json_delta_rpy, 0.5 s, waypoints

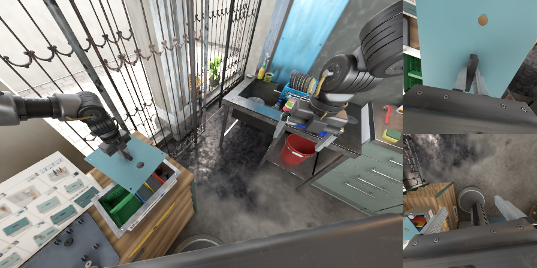R 359 -350 431, 0 0 -100, -58 -81 0, 110. L 548 293 208, 0 0 -100, 79 -62 0, 16. Base. Camera 129 -12 768, 66 -10 -74, -15 -99 0

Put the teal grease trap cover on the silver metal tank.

{"right": {"position": {"x": -0.4, "y": -0.4, "z": 0.3}, "rotation": {"roll": 0.0, "pitch": -0.1, "yaw": 0.0}}, "left": {"position": {"x": -43.0, "y": -19.7, "z": 3.0}, "rotation": {"roll": 0.1, "pitch": 0.1, "yaw": -33.4}, "grip": 0.00}}
